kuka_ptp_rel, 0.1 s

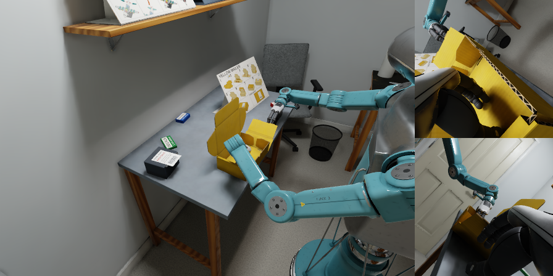R joints 60 38 -39 43 125 -91 -98, 547 -270 58, 4 59 -81, 4 81 59, 36, tips 15 22 125, 21 72 126, 4 73 125. L joints 59 12 -42 70 66 -72 -65, 582 35 19, 25 -4 -97, 6 100 -2, 44, tips 15 -18 124, 21 -76 125, 4 -76 125. Torso joints 267. Base. Camera 260 734 734, 47 -65 -60, -83 -55 -5

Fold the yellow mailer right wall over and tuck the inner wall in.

R: PTP_REL {A1 0.29, A2 -0.07, A3 -0.06, A4 1.03, A5 -0.18, A6 0.34, A7 1.11}
R: GRIP(38.5)
R: SET_thumb({thumb_x -0.1, thumb_y -1.5, thumb_z -0.3})
L: GRIP(44.9)
